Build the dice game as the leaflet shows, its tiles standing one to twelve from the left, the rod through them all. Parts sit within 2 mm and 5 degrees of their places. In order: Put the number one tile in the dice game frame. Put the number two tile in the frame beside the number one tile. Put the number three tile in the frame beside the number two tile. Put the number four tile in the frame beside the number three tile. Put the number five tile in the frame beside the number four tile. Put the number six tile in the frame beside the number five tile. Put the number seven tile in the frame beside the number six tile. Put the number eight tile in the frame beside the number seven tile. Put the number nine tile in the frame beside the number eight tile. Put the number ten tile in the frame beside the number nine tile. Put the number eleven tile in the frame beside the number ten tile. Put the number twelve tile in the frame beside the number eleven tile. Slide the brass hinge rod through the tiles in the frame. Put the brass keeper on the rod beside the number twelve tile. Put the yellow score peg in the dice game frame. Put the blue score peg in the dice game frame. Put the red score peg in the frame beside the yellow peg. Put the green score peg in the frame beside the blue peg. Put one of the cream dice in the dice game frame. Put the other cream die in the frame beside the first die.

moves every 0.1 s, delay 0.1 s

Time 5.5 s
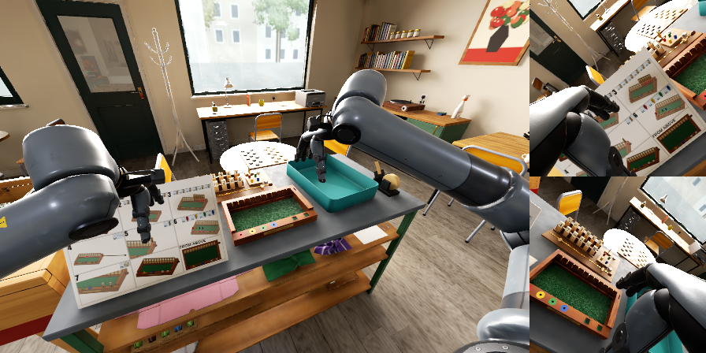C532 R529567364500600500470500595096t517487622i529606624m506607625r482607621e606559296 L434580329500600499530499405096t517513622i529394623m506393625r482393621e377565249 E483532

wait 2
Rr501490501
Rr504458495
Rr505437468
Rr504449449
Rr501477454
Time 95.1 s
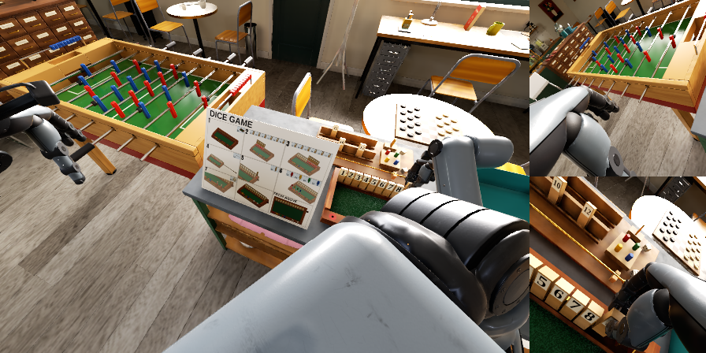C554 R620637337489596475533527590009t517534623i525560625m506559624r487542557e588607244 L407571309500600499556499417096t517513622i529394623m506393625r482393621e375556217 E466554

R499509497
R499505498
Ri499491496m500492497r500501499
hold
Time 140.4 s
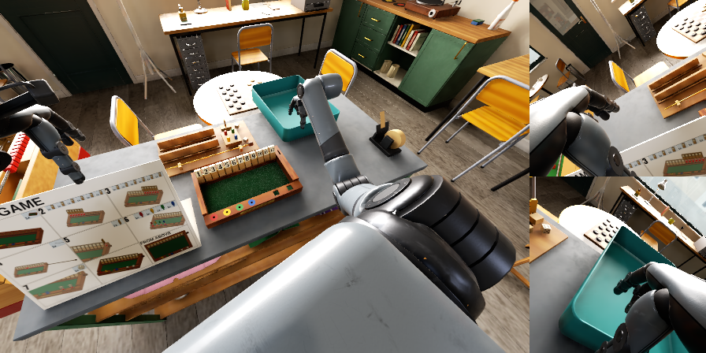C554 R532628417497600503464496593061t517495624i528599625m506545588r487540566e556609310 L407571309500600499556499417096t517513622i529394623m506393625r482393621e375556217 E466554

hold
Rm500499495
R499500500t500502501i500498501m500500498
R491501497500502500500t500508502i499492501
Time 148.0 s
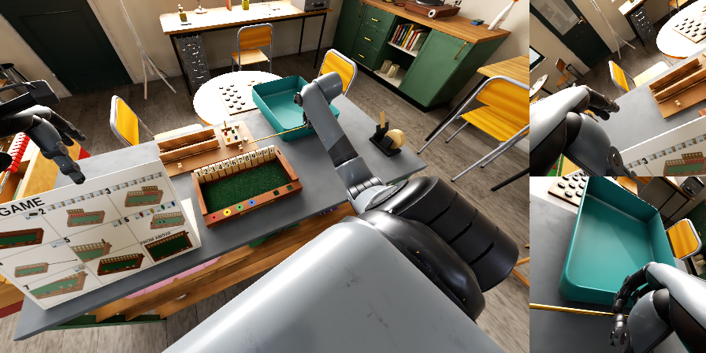C554 R548631407499598483504517598000t517539607i524553609m506544570r487541562e567607308 L407571309501600499556499417096t517513622i529394623m506393625r482393621e375556217 E466554

R553499510498500498500
R553500509498500498500
R551502509498500499500
R543511508
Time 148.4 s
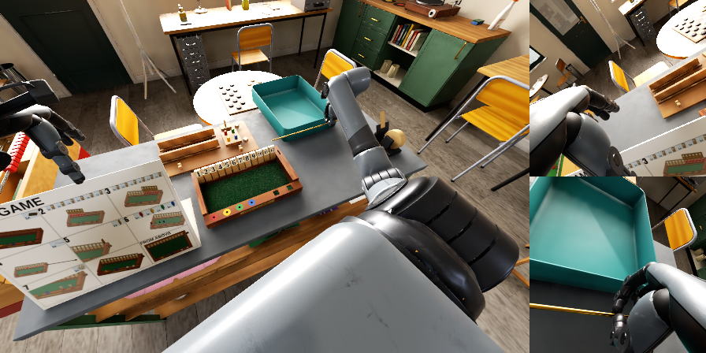C554 R571631412501598479504521598000t517539607i524553609m506544570r487541562e574600311 L407571309501600499556499417096t517513622i529394623m506393625r482393621e375556217 E466554

R533523506499500499500
R516536503
R501542501
R494536499
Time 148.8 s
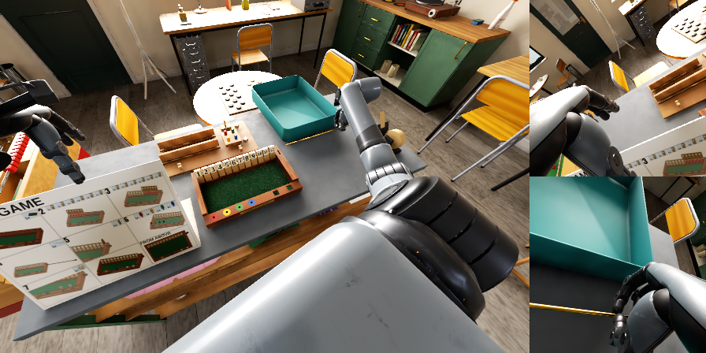C554 R579643413501597477504522597000t517539607i524553609m506544570r487541562e574599312 L407571309500600499556499417096t517513622i529394623m506393625r482393621e375556217 E466554

R495523499
R497511499
hold
hold
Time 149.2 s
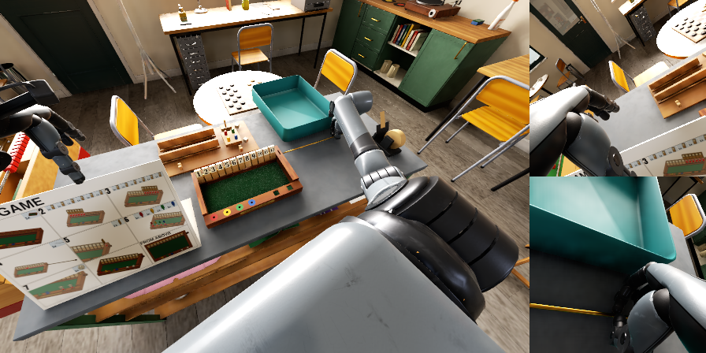C554 R578652413502598478504522597000t517539607i524553609m506544570r487541562e572602311 L407571309500600499556499417096t517513622i529394623m506393625r482393621e375556217 E466554

R500500500
R500500499
R498499497
R496498494
R495498493
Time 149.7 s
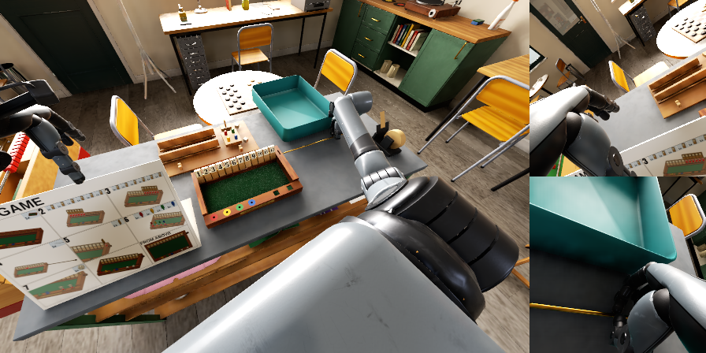C554 R577652412502598478504522598000t517539607i524553609m506544570r487541562e572603309 L407571309501600499556499417096t517513622i529394623m506393625r482393621e375556217 E466554

R494498494
R493499496
R493500496
R495500498
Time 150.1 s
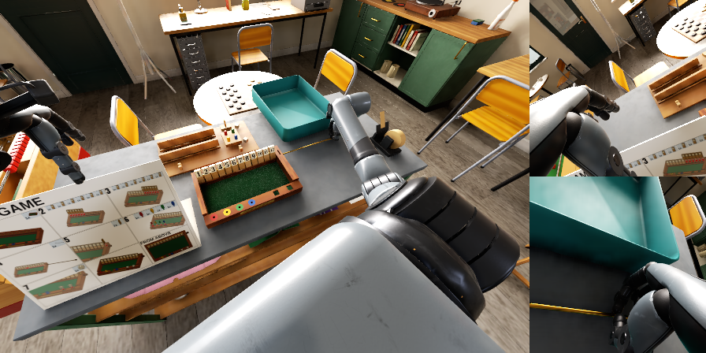C554 R575651410502598478504522598000t517539607i524553609m506544570r487541562e573604307 L407571309501600499556499417096t517513622i529394623m506393625r482393621e375556217 E466554

hold
hold
hold
R494500498500499500500
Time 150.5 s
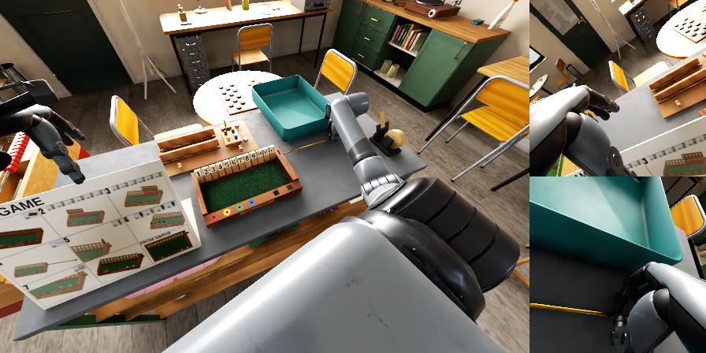C554 R574651410502598478504522597000t517539607i524553609m506544570r487541562e572605307 L407571309500600499556499417096t517513622i529394623m506393625r482393621e375556217 E466554

R488500497
R486500497499499501500
R485500497499498501500
R480500494
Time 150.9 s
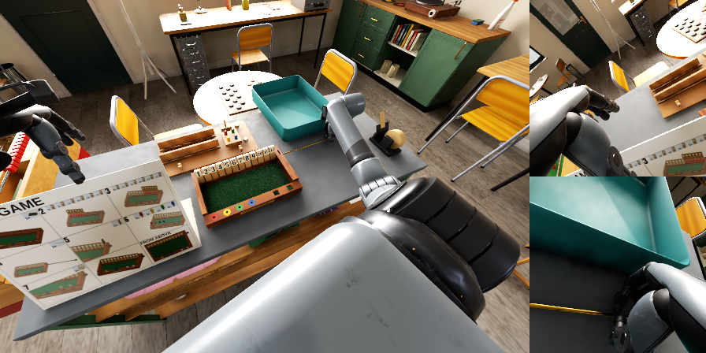C554 R569651409501597477503523597000t517539607i524553609m506544570r487541562e572606306 L407571309500600499556499417096t517513622i529394623m506393625r482393621e375556217 E466554

R476500490
R473500488
R472500487
R471500487
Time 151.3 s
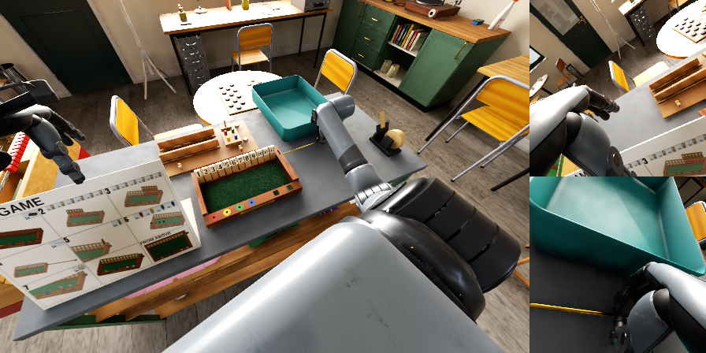C554 R557652404502597477502522597000t517539607i524553609m506544570r487541562e569610302 L407571309500600499556499417096t517513622i529394623m506393625r482393621e375556217 E466554

R470499487
R471499487
R471500487
R471500486
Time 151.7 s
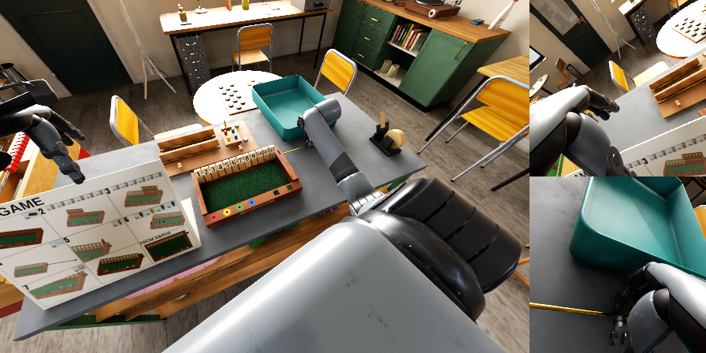C554 R543651398501597477502522597000t517539607i524553609m506544570r487541562e565614299 L407571309500600499556499417096t517513622i529394623m506393625r482393621e375556217 E466554

R471500487
R470500487
R471500487
R475500488
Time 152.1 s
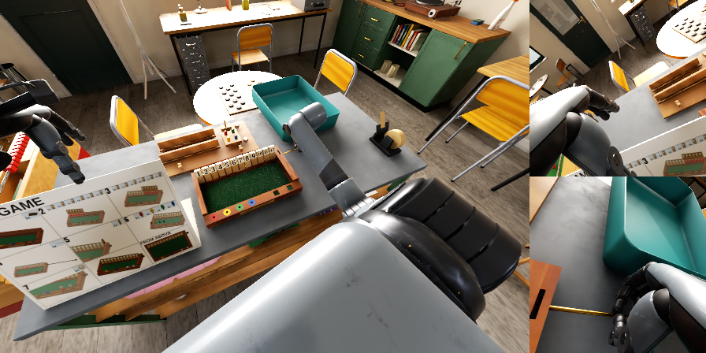C554 R531651392501597478502522597000t517539607i524553609m506544570r487541562e561616296 L407571309500600499556499417096t517513622i529394623m506393625r482393621e375556217 E466554

R480500490
R488499495
hold
R500500500
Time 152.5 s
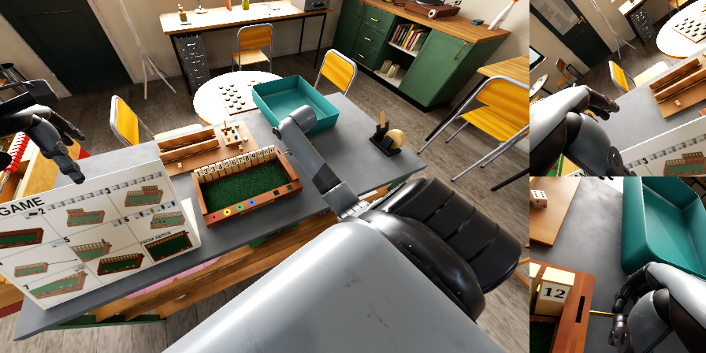C554 R525651389501597477502523597000t517539607i524553609m506544570r487541562e559618295 L407571309501600499556499417096t517513622i529394623m506393625r482393621e376556217 E466554

hold
Rt500503499i500497498
Rt500501500i500499500
Rt500499500i500501500
Rt500498500i500502500
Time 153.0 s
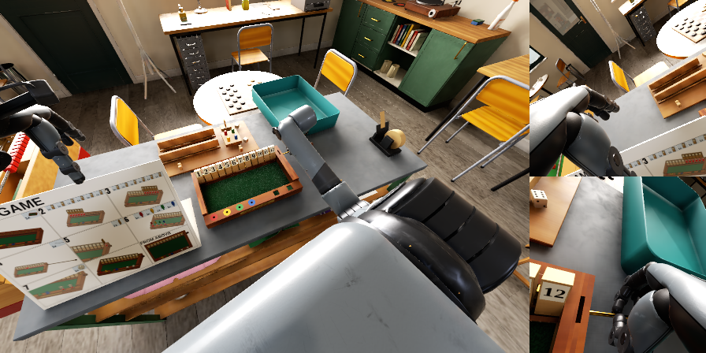C554 R525651389501597477502523597000t517539608i524553609m506544570r487541562e559618295 L407571309501600499556499417096t517513622i529394623m506393625r482393621e375556217 E466554

Rt500497500i500502500
Rt500497500i500503500
Rt500495500i500506500m500500502r500499502
Rt500497500m500500503r500499503
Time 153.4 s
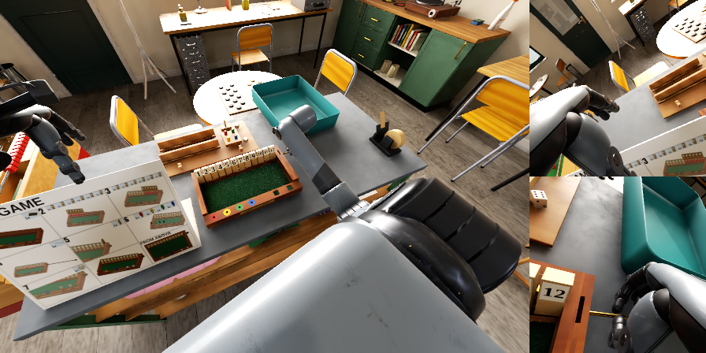C554 R525651389501597477502523597000t517536608i525556609m506544570r487541562e559618295 L407571309500600499556499417096t517513622i529394623m506393625r482393621e375556217 E466554

Rt500498500m500500504r500499504
hold
hold
hold
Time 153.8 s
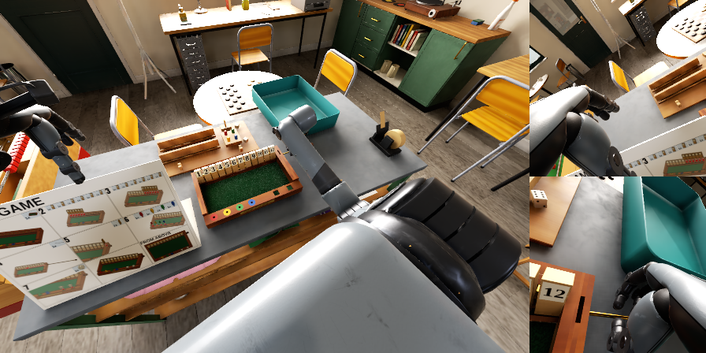C554 R525651389501597477502523597003t517533607i525560609m506544574r487540566e559618295 L407571309501600499556499417096t517513622i529394623m506393625r482393621e375556217 E466554

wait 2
R500499500
hold
R500497501
R502489501501499500500
R506482502502498500500
R522486507504495501500
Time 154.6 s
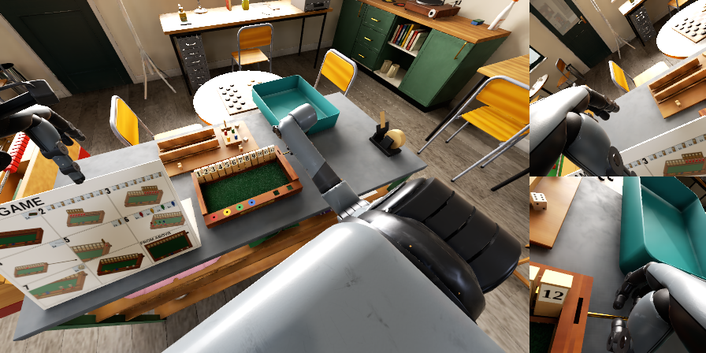C554 R526648390501598478501522598003t517533607i525560609m506544574r487540566e560617296 L407571309501600499556499417096t517513622i529394623m506393625r482393621e375556217 E466554

R539494512507491502500
R548499516509488502500
R551501517509487502500
R550502516509488502500
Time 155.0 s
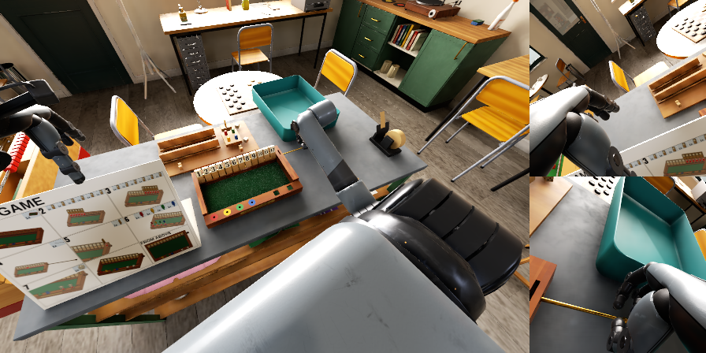C554 R542646396502599489486511598003t517533607i525560609m506544574r487540566e571614293 L407571309501600499556499417096t517513622i529394623m506393625r482393621e375556217 E466554

R545503515509489502500
R528512509506493501500
R511519502503497501500
R495517496
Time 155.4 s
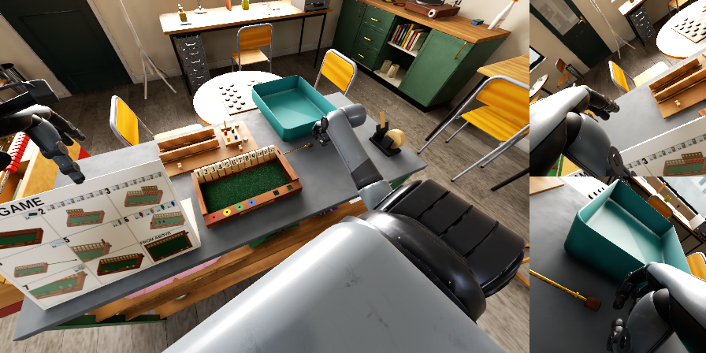C554 R557648401500600499473501596003t517533607i525560609m506544574r487540566e576612291 L407571309501600499556499417096t517513622i529394623m506393625r482393621e375556217 E466554

R484509493501500500500
R476502490
R471500487
R470500486
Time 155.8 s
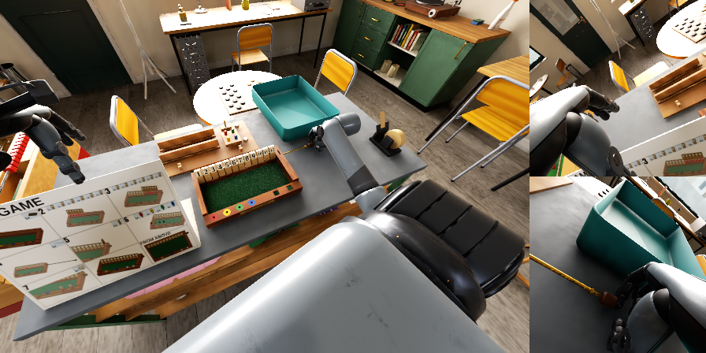C554 R550653398500600500472500596003t517533607i525560609m506544574r487540566e573615287 L407571309500600499556499417096t517513622i529394623m506393625r482393621e375556217 E466554

R470500486
R470499487
R470499487i500500499
R470499487
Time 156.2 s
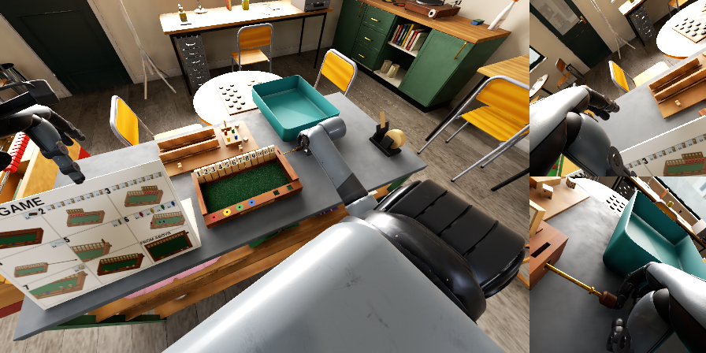C554 R539653393500600500472500596003t517533607i525560609m506544574r487540566e570618284 L407571309500600499556499417096t517513622i529394623m506393625r482393621e375556217 E466554

R472500487
R477500490
R483500493
R489500495
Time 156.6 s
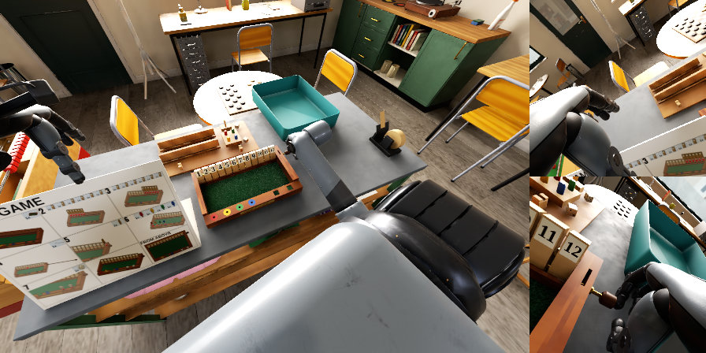C554 R526652387500600501472499596003t517533607i525560608m506544574r487540566e565620281 L407571309500600499556499417096t517513622i529394623m506393625r482393621e375556217 E466554

R493500497
hold
hold
hold
